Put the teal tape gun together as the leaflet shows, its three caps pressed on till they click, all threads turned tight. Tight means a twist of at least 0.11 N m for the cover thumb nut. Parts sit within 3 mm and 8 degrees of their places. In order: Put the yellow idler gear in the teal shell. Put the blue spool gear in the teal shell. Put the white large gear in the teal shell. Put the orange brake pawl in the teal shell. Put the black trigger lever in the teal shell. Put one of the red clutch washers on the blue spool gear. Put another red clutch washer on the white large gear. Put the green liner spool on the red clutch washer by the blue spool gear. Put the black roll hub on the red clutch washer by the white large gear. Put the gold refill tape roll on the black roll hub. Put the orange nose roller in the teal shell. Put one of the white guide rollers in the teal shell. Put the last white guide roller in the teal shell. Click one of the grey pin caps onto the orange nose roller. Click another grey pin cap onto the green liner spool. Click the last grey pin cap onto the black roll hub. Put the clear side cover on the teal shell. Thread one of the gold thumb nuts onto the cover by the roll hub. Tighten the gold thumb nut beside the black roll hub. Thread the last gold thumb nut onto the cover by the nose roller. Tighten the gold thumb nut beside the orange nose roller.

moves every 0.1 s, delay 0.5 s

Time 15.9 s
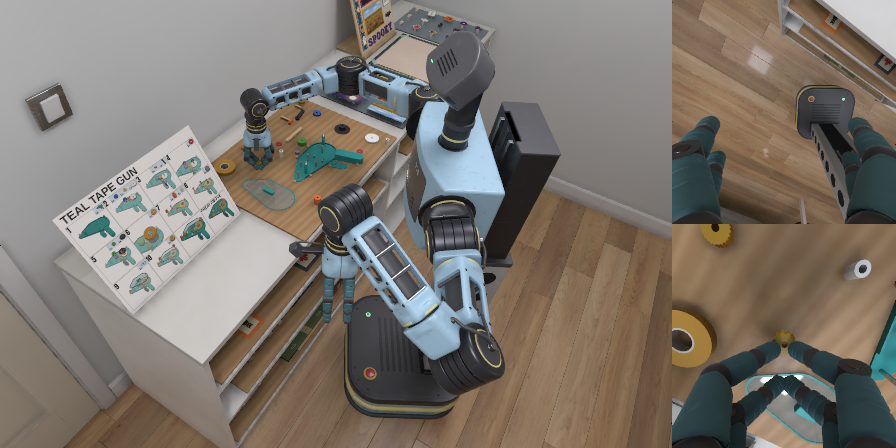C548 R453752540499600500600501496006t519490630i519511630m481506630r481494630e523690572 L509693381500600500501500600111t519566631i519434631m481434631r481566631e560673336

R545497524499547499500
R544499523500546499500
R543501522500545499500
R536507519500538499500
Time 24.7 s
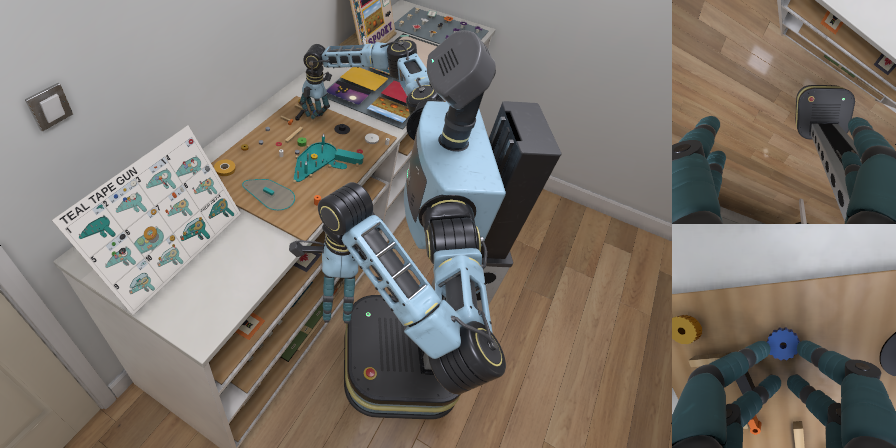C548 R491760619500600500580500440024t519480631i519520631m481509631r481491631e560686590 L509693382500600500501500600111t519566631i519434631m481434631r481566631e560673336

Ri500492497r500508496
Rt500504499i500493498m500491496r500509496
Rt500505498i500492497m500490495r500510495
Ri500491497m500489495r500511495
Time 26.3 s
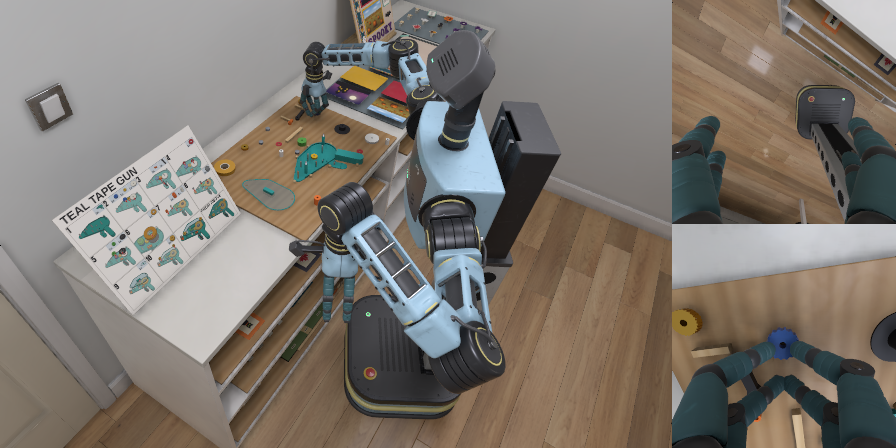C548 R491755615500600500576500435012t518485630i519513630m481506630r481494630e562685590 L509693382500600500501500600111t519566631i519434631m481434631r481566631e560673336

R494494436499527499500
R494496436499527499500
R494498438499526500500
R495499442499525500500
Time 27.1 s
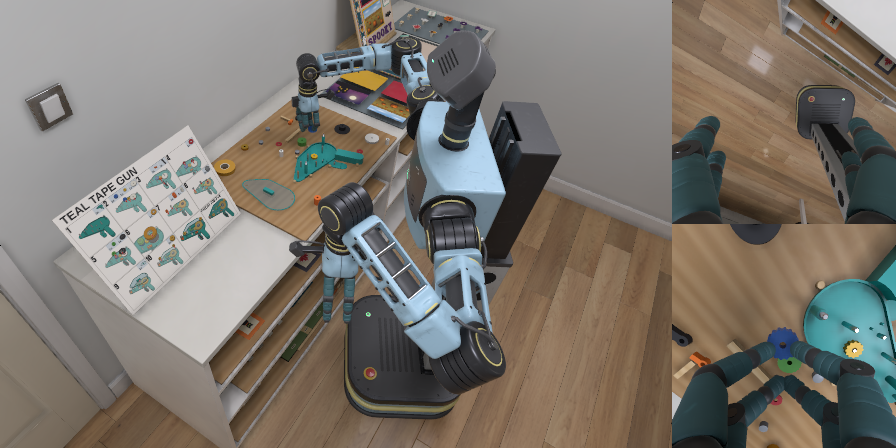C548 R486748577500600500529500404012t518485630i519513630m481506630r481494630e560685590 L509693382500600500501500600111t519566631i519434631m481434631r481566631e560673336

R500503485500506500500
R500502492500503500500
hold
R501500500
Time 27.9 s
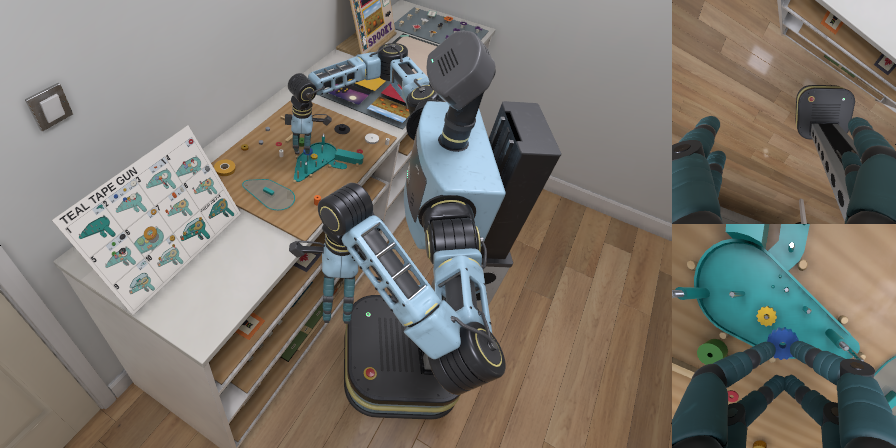C548 R484750555500600500497500400012t518485630i519513630m481506630r481494630e552689588 L509693381500600500501500600111t519566631i519434631m481434631r481566631e560673336

hold
R500501500500500501500
R500503500
R501504500
R501505501
R501506500
R501506500
R501506500
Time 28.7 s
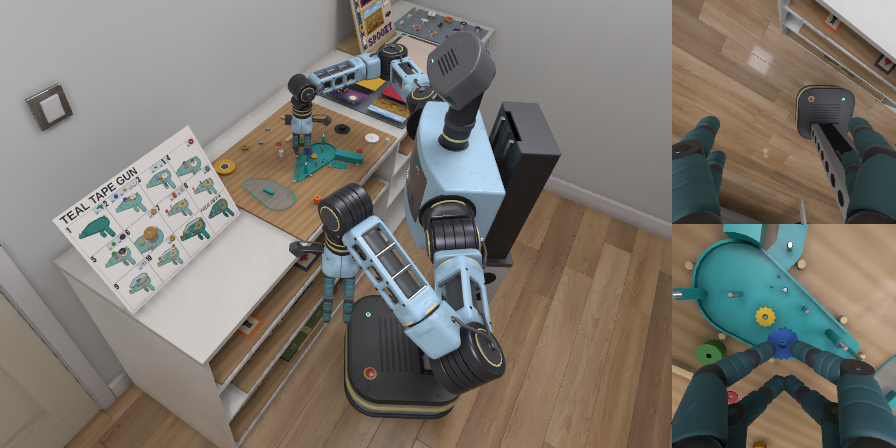C548 R483750555500600500497500400012t518485630i519513630m481506630r481494630e552689588 L509693381500600500501500600111t519566631i519434631m481434631r481566631e560673336

R501506500
R501506500
R501506500
R501506500
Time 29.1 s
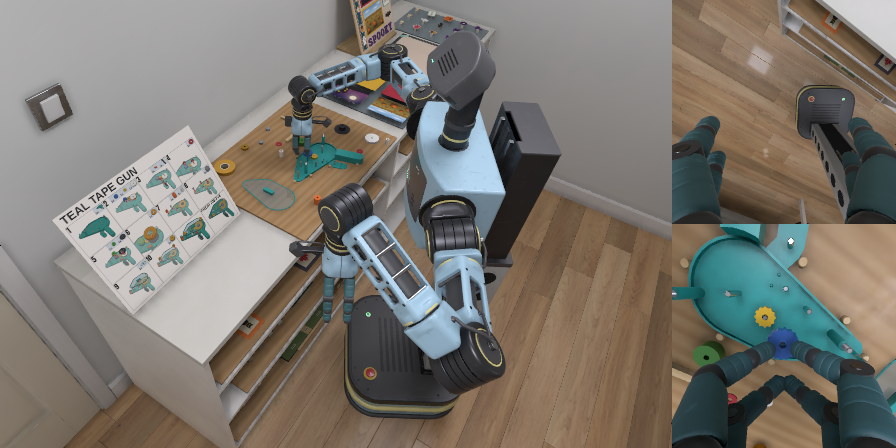C548 R483752555500600500497500400012t518485630i519513630m481506630r481494630e552689588 L509693381500600500501500600111t519566631i519434631m481434631r481566631e560673336

R501506500
R501506500e498498500
R501506500
R501506500
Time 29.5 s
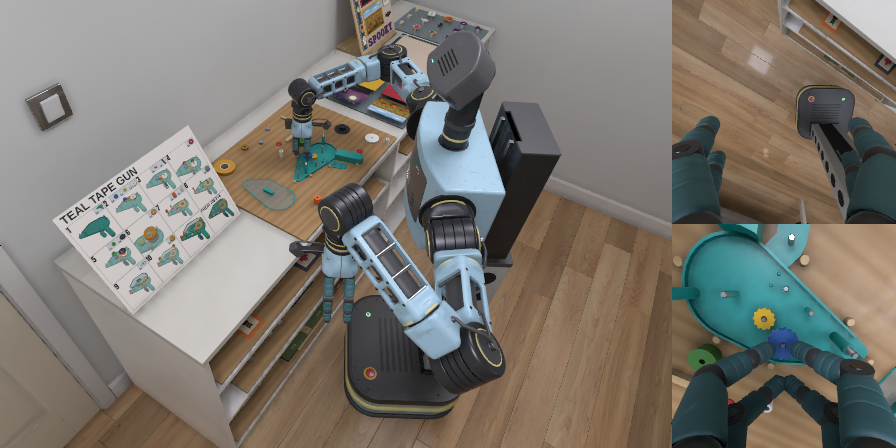C548 R483754555500600500497500400012t518485630i519513630m481506630r481494630e552689588 L509693381500600500501500600111t519566631i519434631m481434631r481566631e560673336

R501506500
R501506500
hold
hold
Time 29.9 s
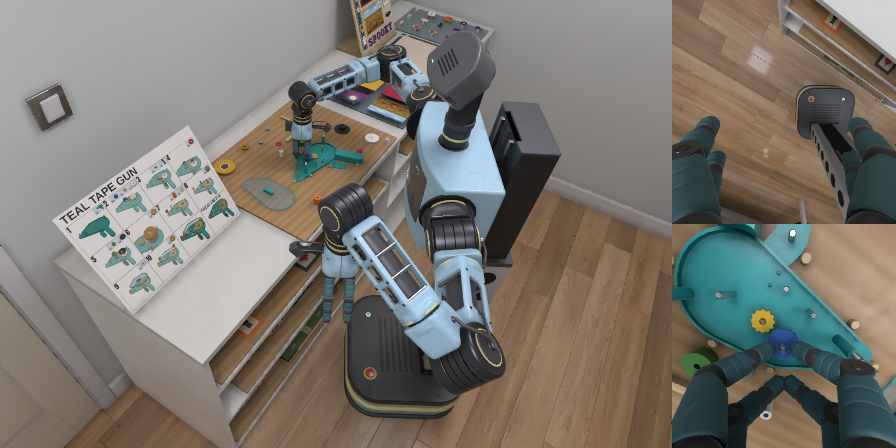C548 R484757555500600500497500400012t518485630i519513630m481506630r481494630e552689588 L509693381500600500501500600111t519566631i519434631m481434631r481566631e560673336

hold
hold
Rt500507498i500489496m500488494r500512494
Rt500503499i500495498m500498497r500502497
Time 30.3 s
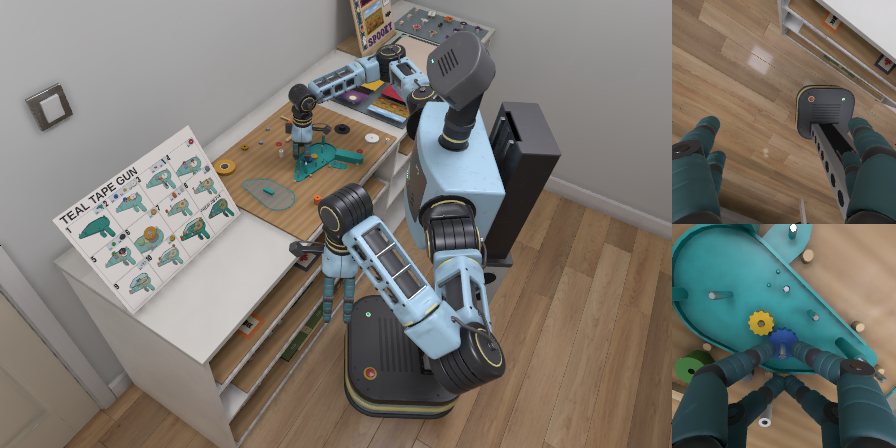C548 R484759555500600500497500400012t518485630i519513630m481506630r481494630e551690588 L509693381500600500501500600111t519566631i519434631m481434631r481566631e560673336

Rt500498501i500503500m500509500r500491500
Rt500496501i500505501m500513501r500487501
Ri500506501
Rt500496501i500504501
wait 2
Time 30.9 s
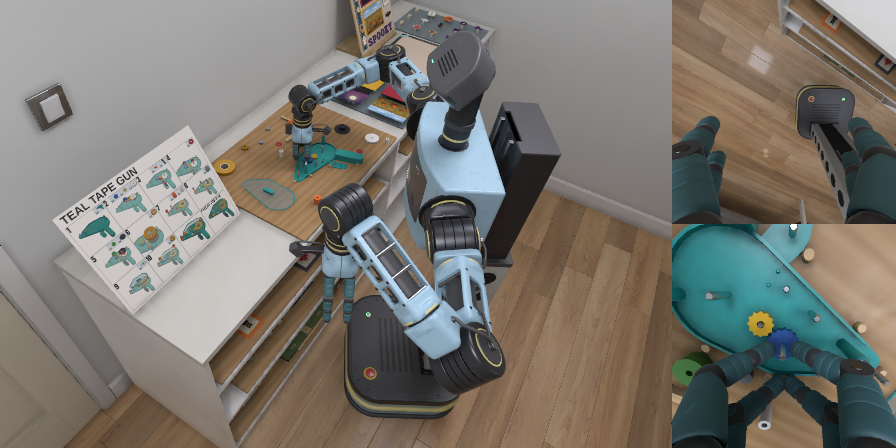C548 R484759555500600500497500400013t518485630i519513630m481508630r481492630e551690588 L509693381500600500501500600111t519566631i519434631m481434631r481566631e560673336

R500492500500500499500t501500500
R501484500t500501500
R503472501t500501500
R508465504500501500500t500494500i500506500m500506500r500494500
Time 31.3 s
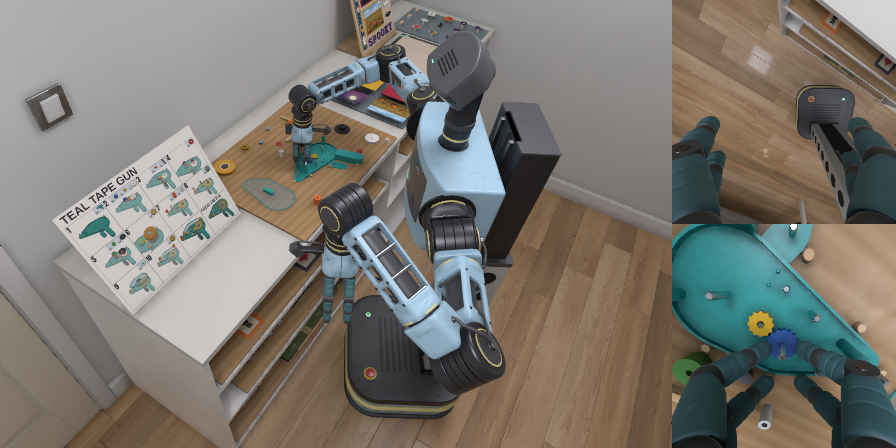C548 R484759555500600500497500400022t518481631i519518631m481518631r481482631e551690588 L509693381500600500501500600111t519566631i519434631m481434631r481566631e560673336

R522468514500504500500t500488500i500512500m500512500r500488500
R539476524500507500500t500490500
R552485533500510500500
R559490537500511500500
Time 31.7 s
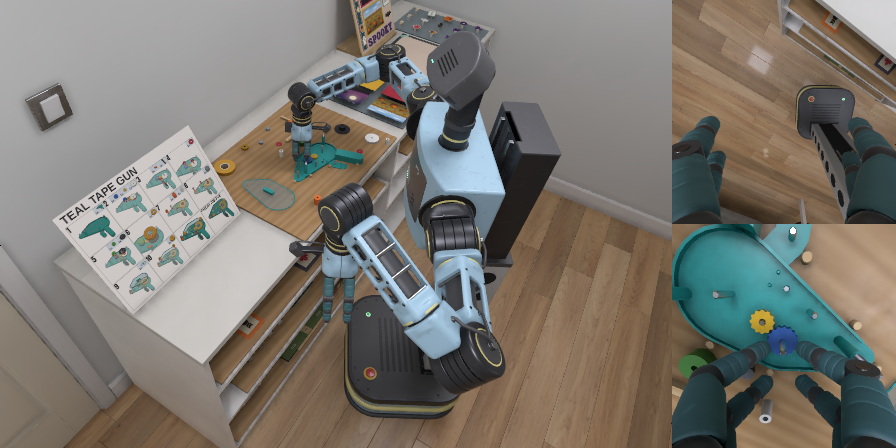C548 R484755555500600500497500400022t519481631i519519631m481519631r481481631e552689588 L509693381500600500501500600111t519566631i519434631m481434631r481566631e560673336

R561495538500511499500
R562498538500511499500
R563501538500511499500e568479482
R563503538500511499500e565482477
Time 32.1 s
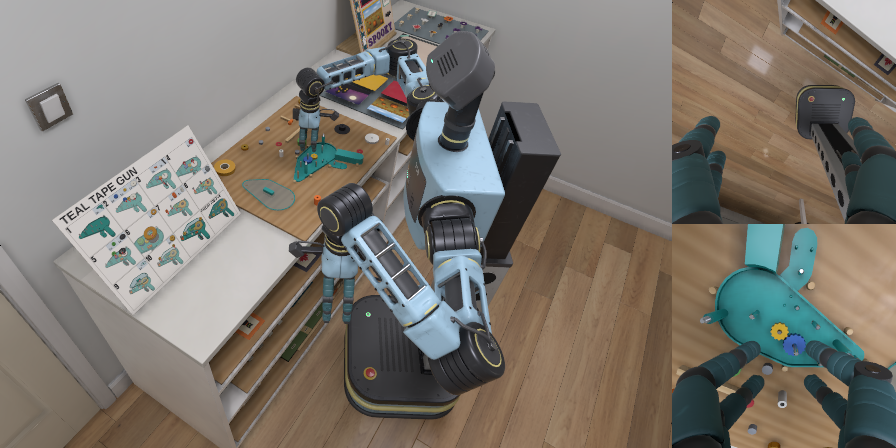C548 R494746562500600500491500400043t519470631i519529631m481529631r481471631e565683591 L509693381500600500501500600111t519566631i519434631m481434631r481566631e560673336

R560506537500511499500e558484474
R555509534500510499500e549486474
R547511529500508499500e535491478
R538513523500507499500
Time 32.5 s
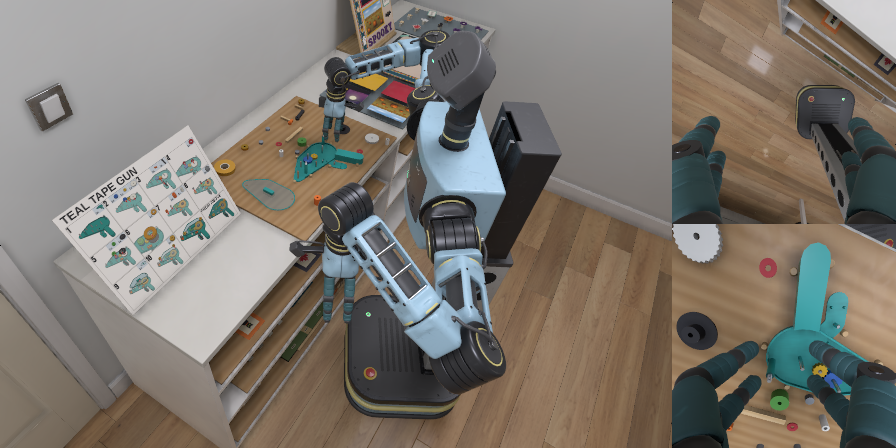C548 R514745574500600500478500402045t519470631i519531631m481531631r481470631e588675588 L509693381500600500501500600111t519566631i519434631m481434631r481566631e560673336

R526513516
R516513509
R508509505501501500500
hold
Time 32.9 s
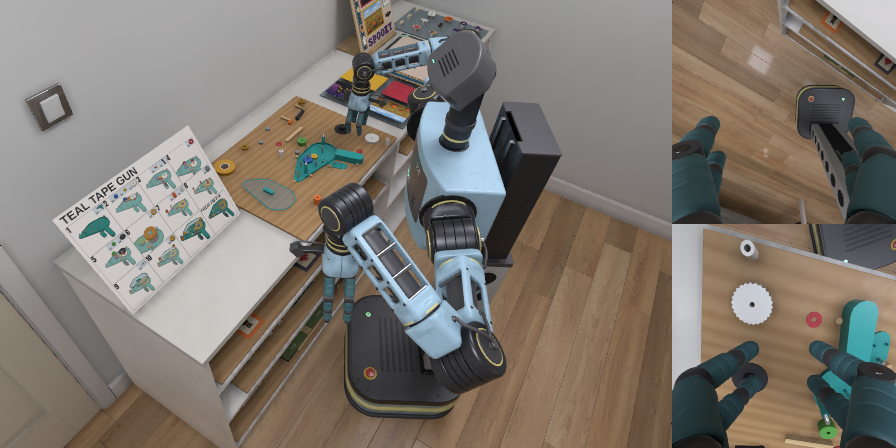C548 R533747586500600500467500406045t519470631i519531631m481531631r481469631e606671579 L509693381500600500501500600111t519566631i519434631m481434631r481566631e560673336

hold
hold
hold
R500507500
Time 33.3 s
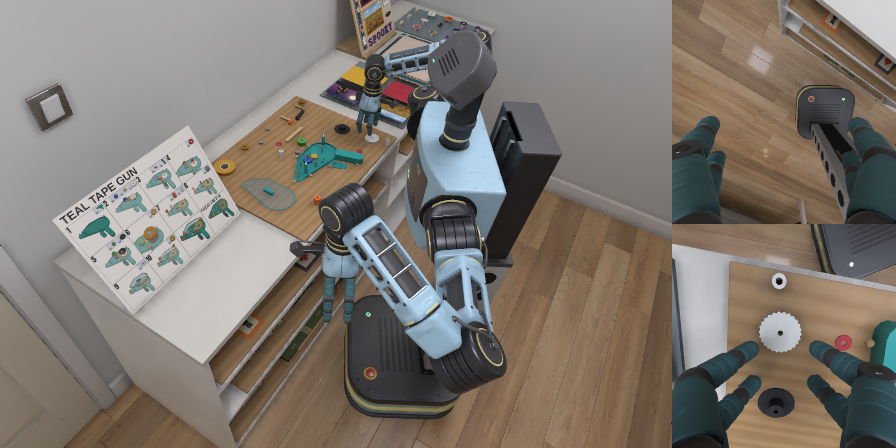C548 R540752590500600500463500407045t519470631i519531631m481531631r481469631e610670576 L509693381500600500501500600111t519566631i519434631m481434631r481566631e560673336

R499515500
R499520500
R500519500
R500514500
R500509500
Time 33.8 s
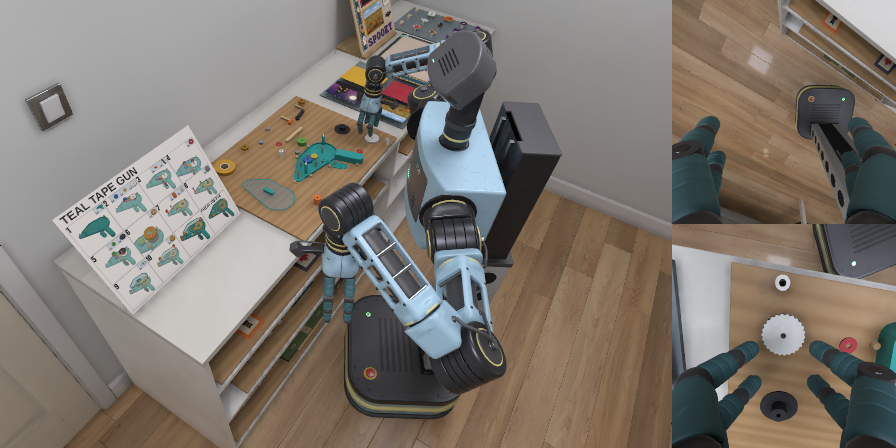C548 R540752590500600500463500407045t519470631i519531631m481531631r481469631e610670576 L509693381500600500501500600111t519566631i519434631m481434631r481566631e560673336

R501505500
R501502500
hold
Rt500505500i500495500m500495500r500505500
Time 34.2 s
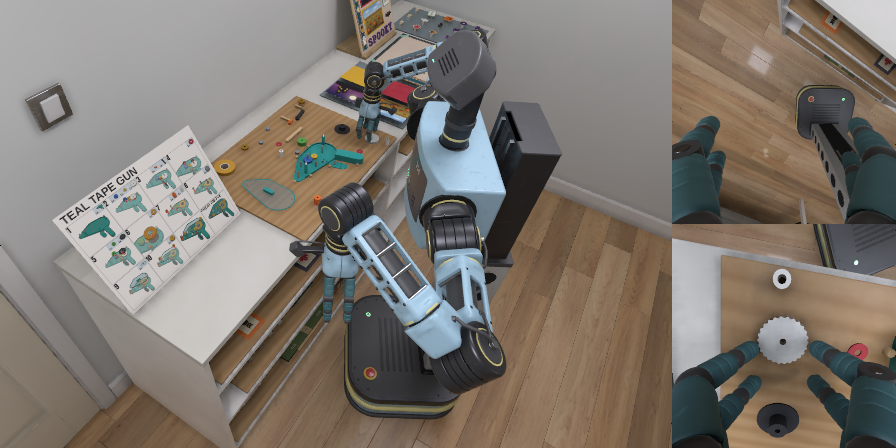C548 R540759590500600500463500407045t519470631i519531631m481531631r481469631e607670578 L509693382500600500501500600111t519566631i519434631m481434631r481566631e560673336

hold
Rt500502500i500495500m500495500r500505500
Rt500499500i500501500m500494500r500505500
Rm500494500r500505500
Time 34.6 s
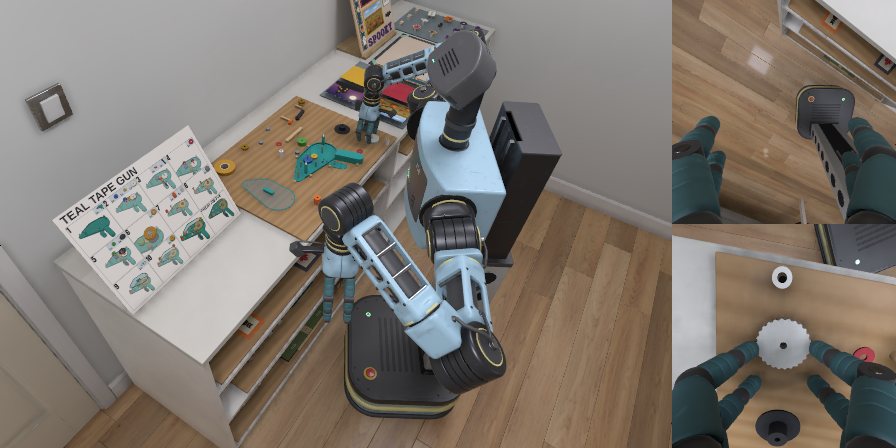C548 R540760591500600500463500407045t519470631i519531631m481531631r481469631e607670578 L509693381500600500501500600111t519566631i519434631m481434631r481566631e560673336

Rm500494500r500505500
Rm500494500r500505500
Rm500494500r500505500
Rm500494500r500505500
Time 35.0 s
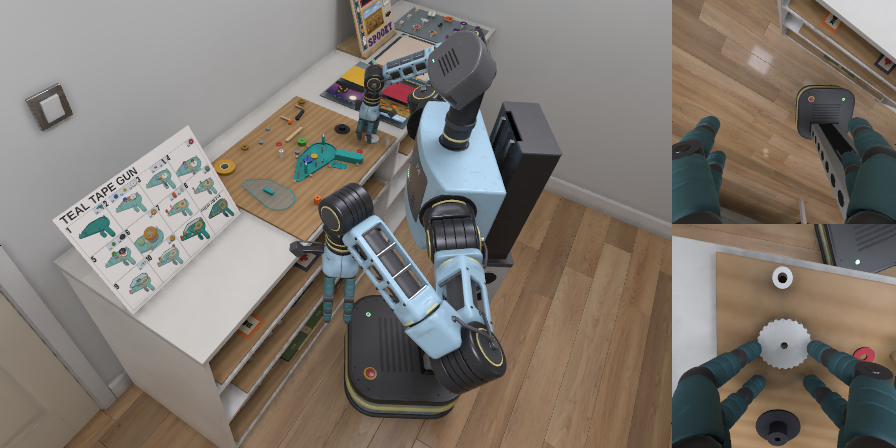C548 R540760591500600500463500407041t519472631i519529631m481525631r481475631e607670578 L509693381500600500501500600111t519566631i519434631m481434631r481566631e560673336

Rm500494500r500505500
Rm500494500r500505500
Rm500494500r500505500
Rm500494500r500505500
